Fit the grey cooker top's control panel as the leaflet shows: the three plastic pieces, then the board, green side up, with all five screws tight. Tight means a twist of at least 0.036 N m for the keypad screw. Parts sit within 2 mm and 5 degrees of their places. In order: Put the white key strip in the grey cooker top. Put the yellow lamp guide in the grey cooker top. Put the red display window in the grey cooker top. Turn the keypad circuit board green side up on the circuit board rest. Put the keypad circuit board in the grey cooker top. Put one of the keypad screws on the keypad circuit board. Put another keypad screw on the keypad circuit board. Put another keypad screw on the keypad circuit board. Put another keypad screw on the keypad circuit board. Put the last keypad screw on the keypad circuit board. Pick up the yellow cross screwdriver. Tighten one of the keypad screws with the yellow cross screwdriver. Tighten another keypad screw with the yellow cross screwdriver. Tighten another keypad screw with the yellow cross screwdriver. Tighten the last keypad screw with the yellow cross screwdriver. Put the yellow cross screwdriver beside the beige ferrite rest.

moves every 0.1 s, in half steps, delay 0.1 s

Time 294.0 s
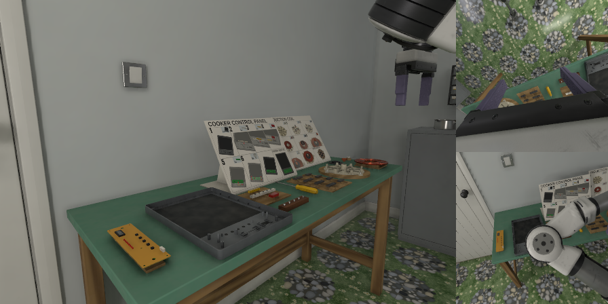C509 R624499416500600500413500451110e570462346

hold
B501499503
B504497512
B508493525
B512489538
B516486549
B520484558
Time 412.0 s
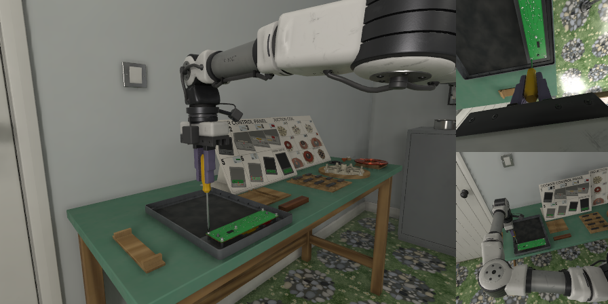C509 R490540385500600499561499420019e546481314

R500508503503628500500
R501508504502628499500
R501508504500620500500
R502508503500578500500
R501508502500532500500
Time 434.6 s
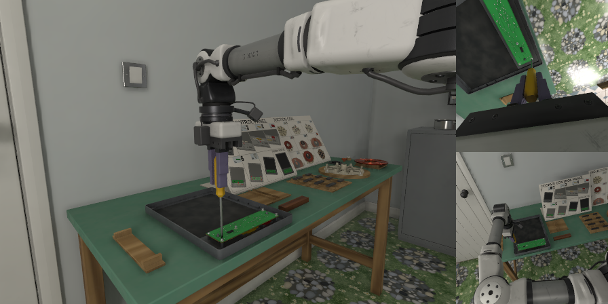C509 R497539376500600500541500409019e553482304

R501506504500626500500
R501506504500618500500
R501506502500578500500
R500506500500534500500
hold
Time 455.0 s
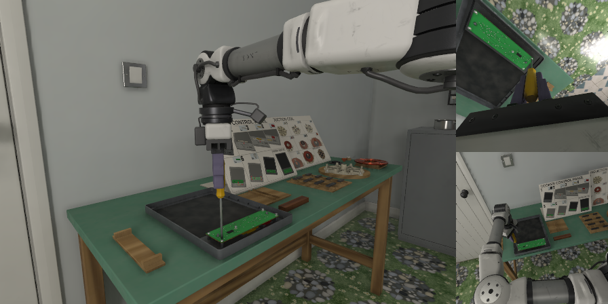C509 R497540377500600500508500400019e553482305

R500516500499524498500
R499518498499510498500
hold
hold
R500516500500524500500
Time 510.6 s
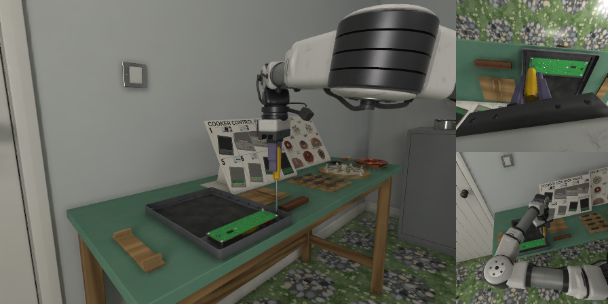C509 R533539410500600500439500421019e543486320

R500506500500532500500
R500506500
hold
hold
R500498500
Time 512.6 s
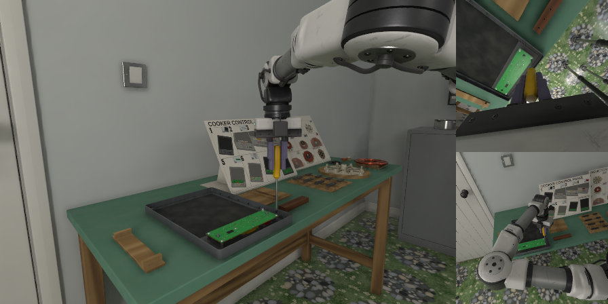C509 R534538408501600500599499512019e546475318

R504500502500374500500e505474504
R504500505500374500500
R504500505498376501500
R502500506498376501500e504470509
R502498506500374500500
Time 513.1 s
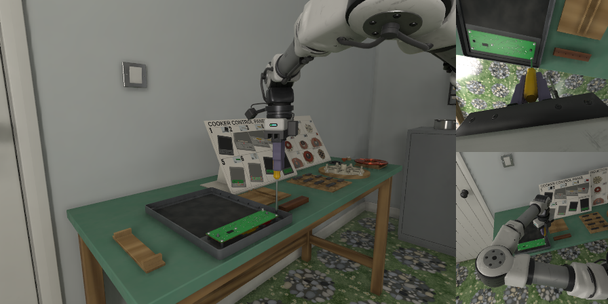C509 R536538408500600500533500594019e547468319

R499500506500374500500e500492507
R499500506499374498500e495508504
R499502506499382498500
R498506504500424500500
R500510500498478501500
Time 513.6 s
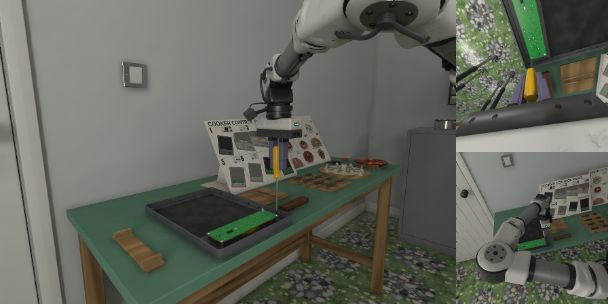C509 R535539410500600500433500574019e547465321

R500508497500544500500
R501506494500596500500
R500506493500622500500
R500506493500628500500
R500506493500628500500
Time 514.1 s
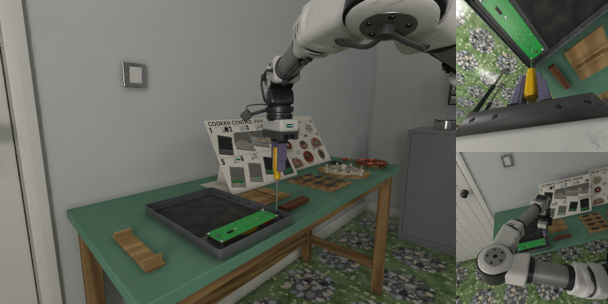C509 R536539409500600500487500599019e547468320

R498506494500628500500
R495506494500628500500
R494506495502628499500e500516493
R494506495502628499500
R493506498501628502500
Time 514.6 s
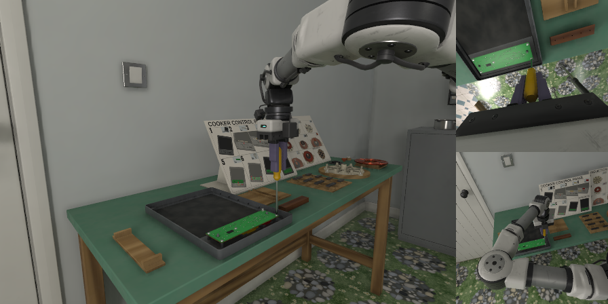C509 R535539408501600500584499555019e546474318

R494506499501628502500
R493506500500628500500
R494506502502628499500
R494506502502628499500
R495506504503628500500
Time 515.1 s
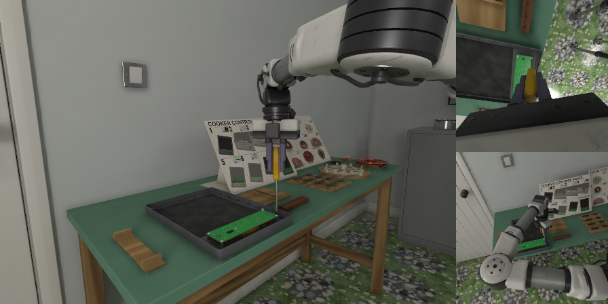C509 R534539408501600499586499448019e545479318

R496506505502628499500
R498506507500628500500
R499506506500628500500
R501506504502628499500
R501506504502628499500
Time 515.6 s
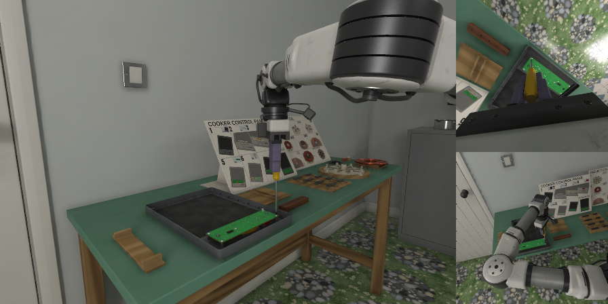C509 R533539409500600499491499400019e543484319

R504506505502628499500
R505506504500620500500
R504506502500578500500
hold
R500506500499508498500
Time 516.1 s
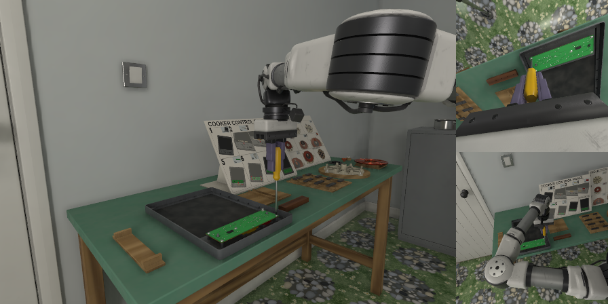C509 R534539410499600500417499445019e543487320

hold
hold
R502498499500508500500
R502492499
R499492498500466500500
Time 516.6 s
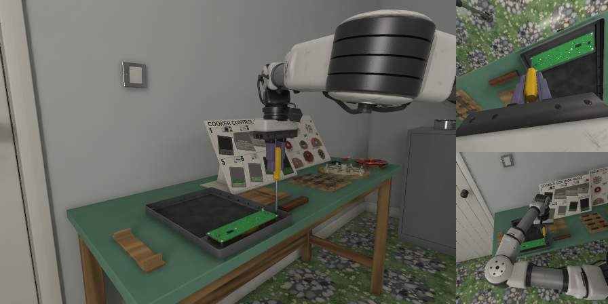C509 R534539410500600499414499448019e543487320

R496496498500418500500
R495500496500390500500
R496500495500386500500
R498500494500386500500
R499500496500386500500
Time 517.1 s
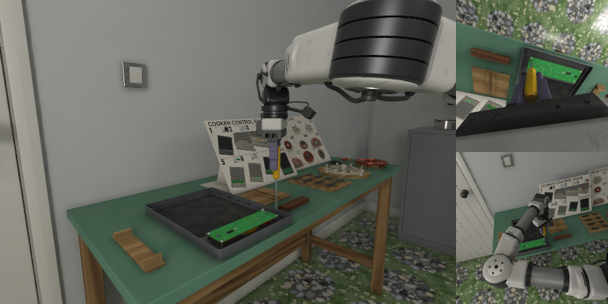C509 R533538409500600499475499403019e543484320

R501500494499384498500e504488495
R501500494499384498500
R502500496500384500500
R503500498498386501500
R505500496498386501500
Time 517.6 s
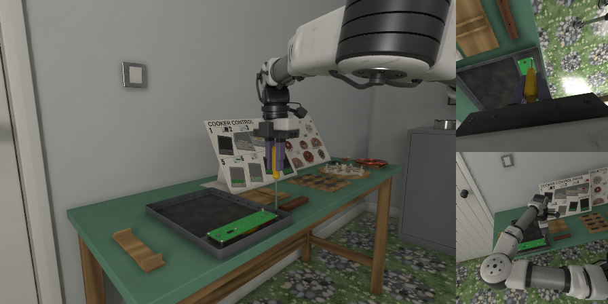C509 R533539408500600500571499429019e545479318

R506500498500392500500e505486496
R503502498500430500500
R502504499500472500500
R500506500
R500508500500506500500
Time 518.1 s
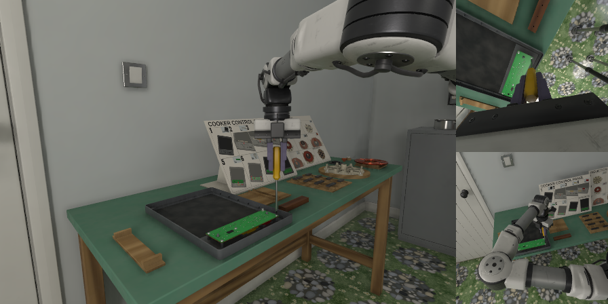C509 R534539408500600500599499483019e545476318

R498506501500542500500
R496506501500582500500
R495506504502604499500
R497506502502606499500
R498508504500604500500
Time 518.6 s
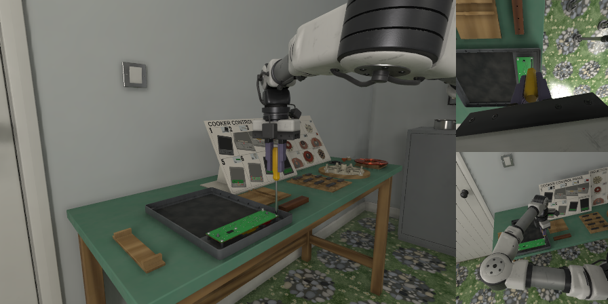C509 R533539408501600500574499433019e545479318

R498510504500600500500
R498512504500592500500
R498514504500582500500
R500516503500570500500
R500516503500560500500
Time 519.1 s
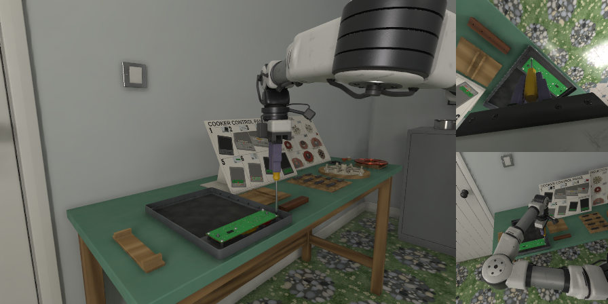C509 R533539409500600499503499400019e544482319

R498516501500548500500
R498514501500538500500
R500514500500530500500
R500514500500526500500
R500514500500522500500
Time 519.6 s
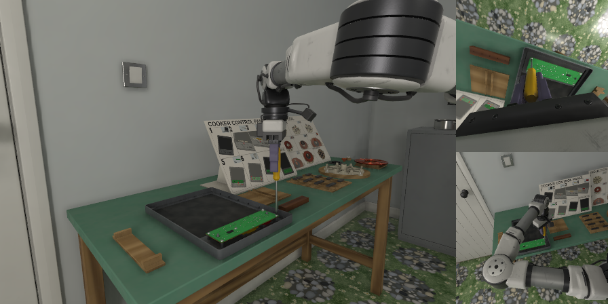C509 R533539410500600500467499406019e543484320

R500514500500518500500
hold
hold
hold
R498516501499516498500
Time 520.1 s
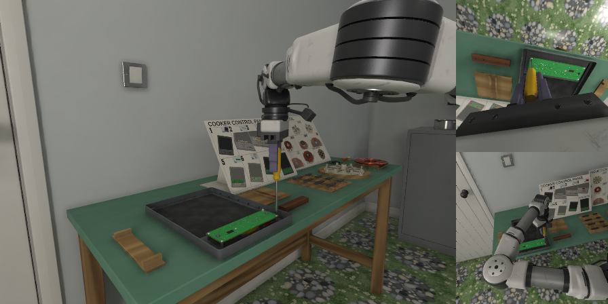C509 R533539410500600500458500409019e543484319

R498516501499530498500
R500516500500524500500
hold
hold
hold
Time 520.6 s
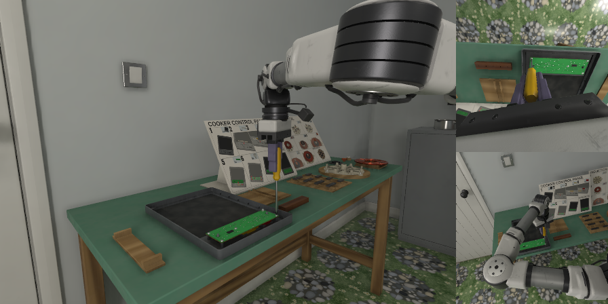C509 R533539410500600500445500416019e543485320

R500516500499516498500
R500516500499528498500
R500516500500524500500
hold
hold
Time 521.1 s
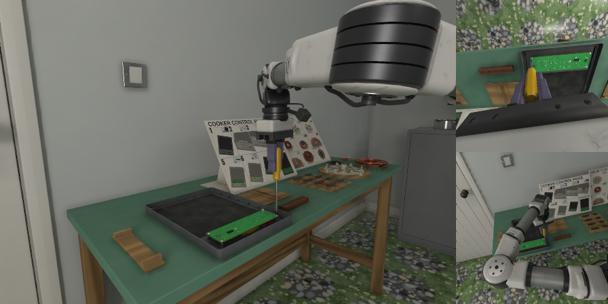C509 R533539410500600500434500425019e543485320

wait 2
R500504500499508498500
R500494500
R499490498499468498500
R498492497500422500500
R498498497498398501500
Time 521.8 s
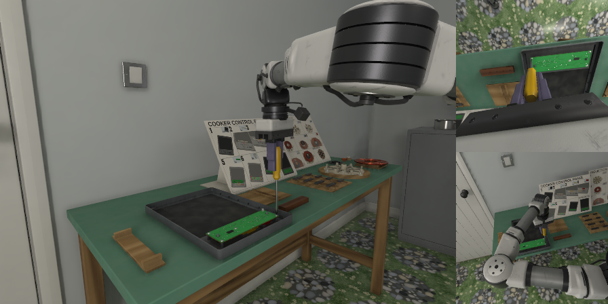C509 R533539410500600499438500422019e543484320

R498502497500394500500
R499500496500392500500
R501500494500392500500e505488494
R502500496500394500500
R502500496500394500500
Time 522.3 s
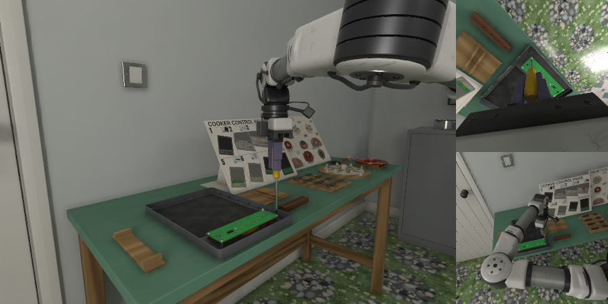C509 R533538409500600500526500404019e544480319

R502500496499392498500
R503500498499400498500e503488498
R503502498500436500500
R502504499500474500500
R500508500
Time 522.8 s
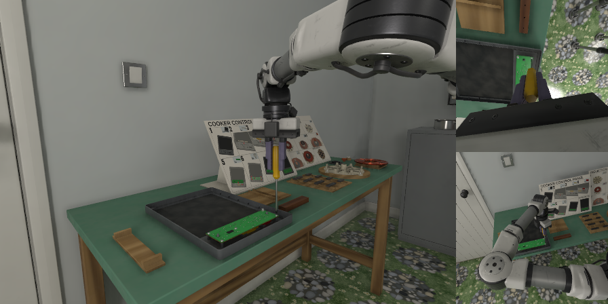C509 R534539408501600500589499455019e545476318

R500510500500504500500
R498506501500528500500
R498506501500552500500
R497506502500566500500
R498506501500572500500
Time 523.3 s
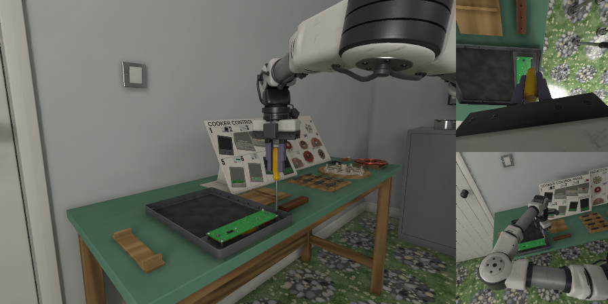C509 R533539408501600500581499442019e545478318

R497508502500582500500
R498510504500590500500
R498514504500590500500
R500516503500582500500
R500516503500570500500
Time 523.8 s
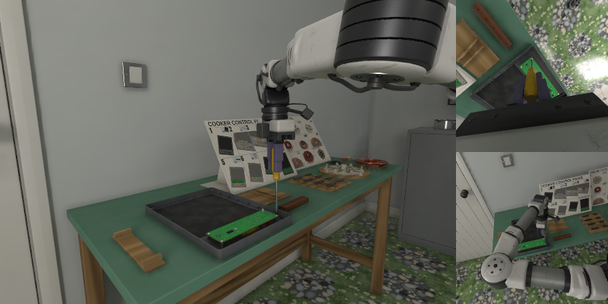C509 R533539409500600499523499403019e544481319

R500516503500560500500
R498516501500550500500
R500516500500540500500
R500516500500532500500
R500516500500526500500
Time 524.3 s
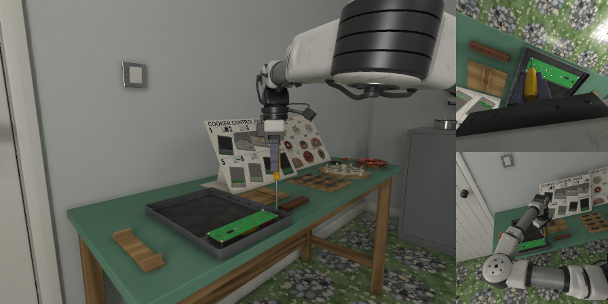C509 R533539410500600499474500403019e544483320

R500516500500522500500
R500516500500518500500
R500516500500512500500
hold
hold
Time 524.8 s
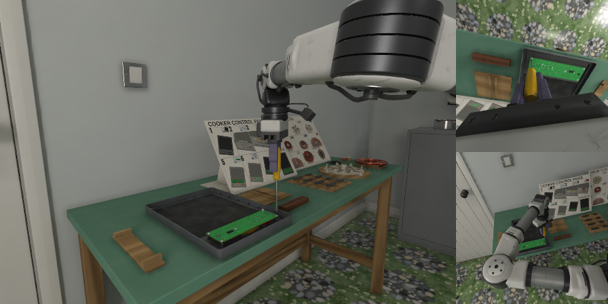C509 R533539410500600500458500409019e543483320

R500516500500524500500
R501512502500544500500
R501498502500530500500
R500484500500498500500
R500476497500454500500
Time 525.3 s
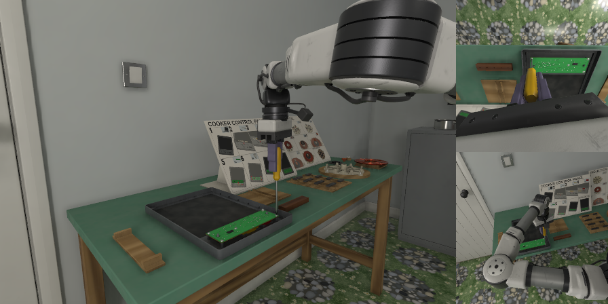C509 R533539410500600500442500419019e543484320

R500480497500418500500
R498490497499394498500
R498498497499384498500
R498500497500380500500
R498500497498380501500
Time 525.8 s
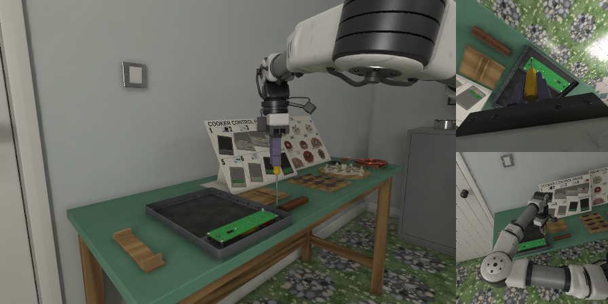C509 R533536409501600499510499400019e544478319

R498500497500380500500
R498500501500382500500e504480502
R497498502500382500500
R498500504500380500500
R498500504500380500500
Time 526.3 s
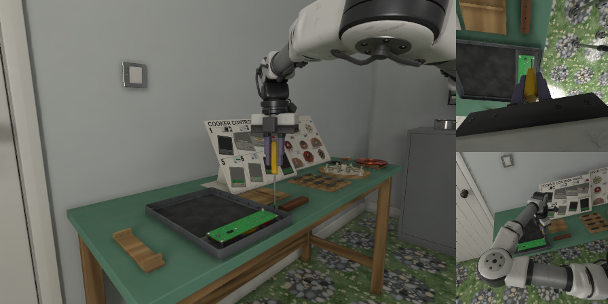C509 R532536409500600500592500460019e546472319

R498500507500380500500
R496498508499380498500
R496500508499380498500e502474513
R494500509498382501500e495500511
R494500509498380501500e493508508
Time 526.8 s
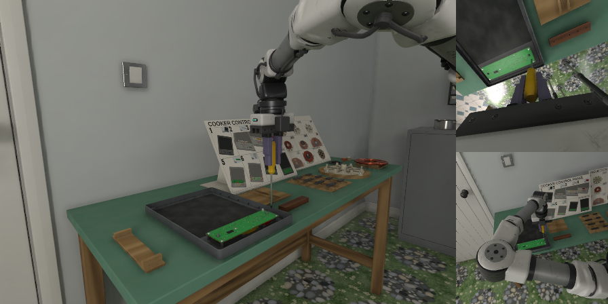C509 R532536410501600500579499562019e547464322

R493500510500380500500e497496512
R493500510500380500500e497496510
R493500510500380500500e494506509
R493500510498380501500e495498511
R491500509498382501500e497494512
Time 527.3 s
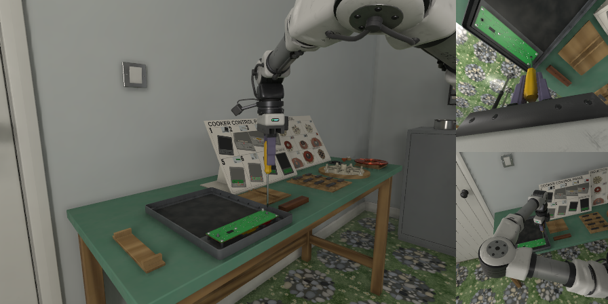C509 R530536413500600500484500599019e546465324

R493500508500382500500e495502511
R492498506500380500500e498498507
R494500505499388498500
R497500502499428498500
R498500501500470500500
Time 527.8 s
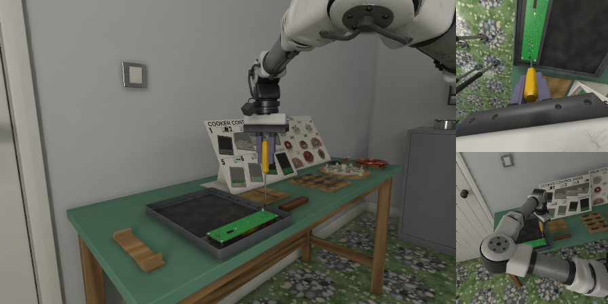C509 R528536415500600500407500535019e545463327

hold
hold
R496504515
R493510528
R495512524
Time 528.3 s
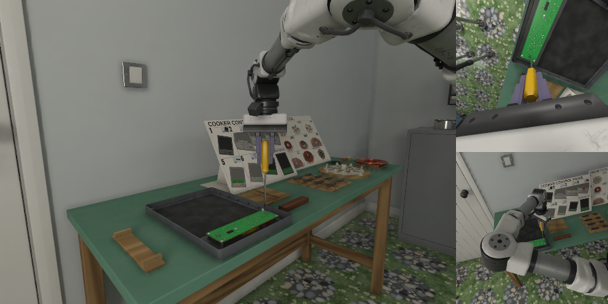C509 R527536416500600500403500523019e545462328

R497510510
R500508500
R502508499500508500500
R503506498500546500500
R503504498500590500500
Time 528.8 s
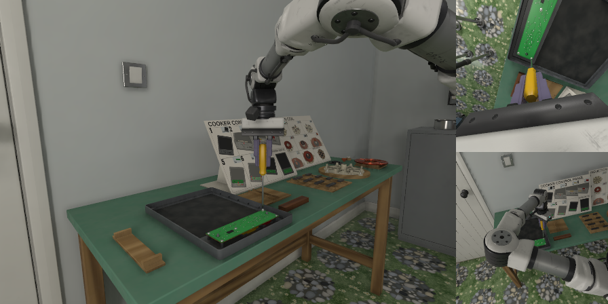C509 R527538419500600500403500525019e543464331

R504504495500612500500
R504504495500618500500
R502504493500620500500
R501506494500620500500
R500504493500618500500
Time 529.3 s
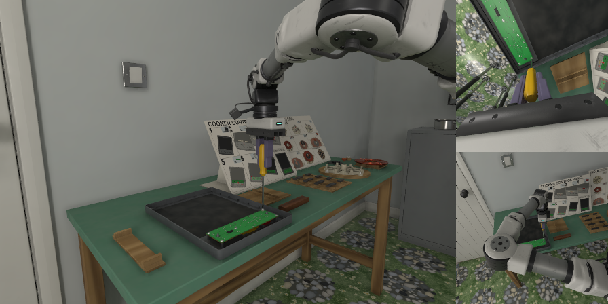C509 R528538418500600500461500592019e542469329

R498504494500618500500
R497504492500620500500
R495504494500620500500
R495504494500618500500
R495504496500618500500
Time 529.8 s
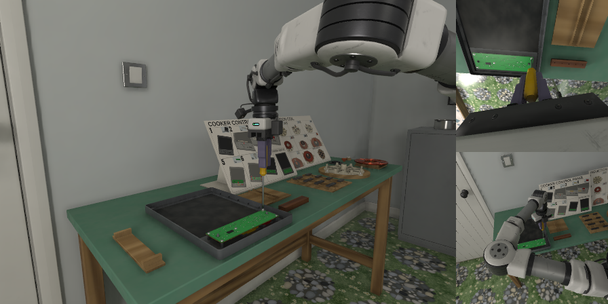C509 R528538417500600500561500579019e542475327

R493504498500618500500
R493504498500620500500
R494504499500620500500
R496504501501618502500
R494504502500618500500
